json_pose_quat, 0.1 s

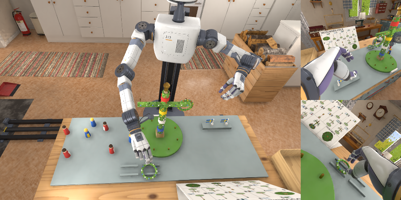R 825 -46 79, 41 27 -87, 73 48 49, 25, tips 15 27 125, 24 67 125, 7 67 126, -10 40 66, -22 39 60. L 468 298 258, 23 -56 -80, -97 -12 -19, 40, tips 15 -19 124, 24 -75 125, 7 -74 125, -10 -41 66, -22 -39 60. Base. Camera 1194 5 891, -68 -9 -72, -18 98 4
{"right": {"position": [0.825, -0.046, 0.079], "rotation": [0.121, 0.460, 0.851, 0.224], "gripper": 0.025, "thumb": [0.015, 0.027, 0.125], "index": [0.024, 0.067, 0.125], "middle": [0.007, 0.067, 0.126], "ring": [-0.010, 0.040, 0.066], "little": [-0.022, 0.039, 0.060]}, "left": {"position": [0.468, 0.298, 0.258], "rotation": [0.131, 0.690, -0.650, 0.289], "gripper": 0.040, "thumb": [0.015, -0.019, 0.124], "index": [0.024, -0.075, 0.125], "middle": [0.007, -0.074, 0.125], "ring": [-0.010, -0.041, 0.066], "little": [-0.022, -0.039, 0.060]}, "base": [0.000, 0.000, 0.000]}

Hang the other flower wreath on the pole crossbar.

{"right": {"position": [0.825, -0.047, 0.075], "rotation": [0.122, 0.464, 0.848, 0.225], "gripper": 0.026, "thumb": [0.015, 0.026, 0.125], "index": [0.024, 0.067, 0.126], "little": [-0.021, 0.039, 0.060]}, "left": {"gripper": 0.041, "middle": [0.006, -0.075, 0.125]}}
